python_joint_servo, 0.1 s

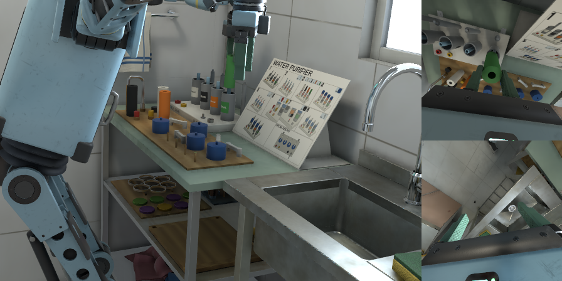R joints 9 110 27 126 -64 91 -112, 334 -371 353, -1 0 -100, 42 91 0, 110. L joints 125 53 -107 77 -84 91 34, 551 432 260, -2 9 -100, 21 -97 -9, 39. Torso joints 464. Base. Camera -30 -1491 543, 25 93 -28, 97 -24 6
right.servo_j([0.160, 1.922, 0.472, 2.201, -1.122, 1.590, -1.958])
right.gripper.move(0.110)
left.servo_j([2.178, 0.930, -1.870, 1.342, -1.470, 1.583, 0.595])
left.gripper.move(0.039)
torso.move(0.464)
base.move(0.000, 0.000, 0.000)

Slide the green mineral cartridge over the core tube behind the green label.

left.servo_j([2.156, 0.969, -1.845, 1.330, -1.430, 1.547, 0.550])
left.gripper.move(0.029)
